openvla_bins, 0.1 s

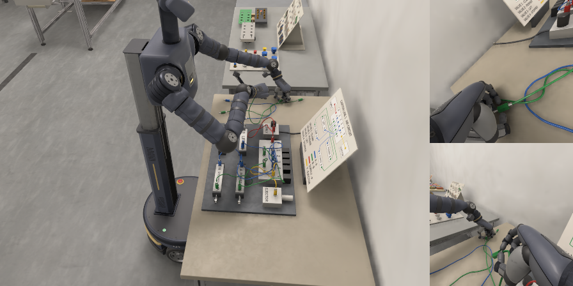R 227 -250 1878, 6 25 97, 89 -45 6, 0, tips 18 36 105, 18 57 108, 7 45 63, -10 42 56, -22 41 51. L 391 -243 2148, -7 83 55, -78 -39 49, 11, tips 17 -29 106, 18 -65 108, 7 -44 74, -10 -40 66, -22 -39 60. Base. Camera 1250, -4 -75 -66

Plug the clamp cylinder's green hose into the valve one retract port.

128 128 128 128 128 128 0 128 128 128 128 128 128 128 128 128 128 128 128 128 128 128 127 128 128 128 128 128 25 128 126 127 128 130 128 128 128 128 128 128 128 128 128 128 128 128 128
